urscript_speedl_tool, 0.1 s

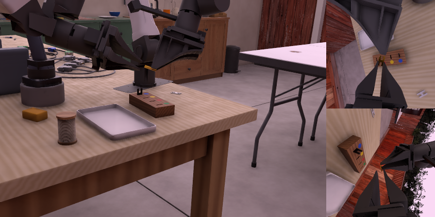R -56 154 802, 96 28 -1, 25 -84 49, 16. L -14 155 809, -25 83 -50, -14 48 86, 13. Camera 258, 1 31 95, 100 -3 0

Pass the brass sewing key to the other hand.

speedl(in_tool([-0.003, 0.007, -0.001, 0.00, 0.00, 0.00]), a=5) # right
rq_move(200) # right
speedl(in_tool([0.000, 0.000, 0.000, 0.00, 0.00, 0.00]), a=5) # left
rq_move(228) # left
